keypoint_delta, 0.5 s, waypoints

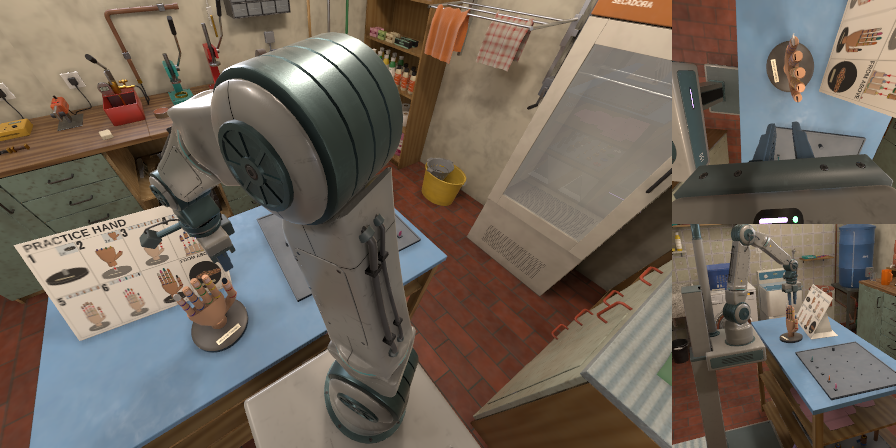R -254 500 345, 0 100 1, -67 -1 74, 22. Base. Camera 776, 0 74 68, 100 0 0

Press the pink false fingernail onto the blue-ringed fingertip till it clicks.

R649564590498500497503501501 B500500500
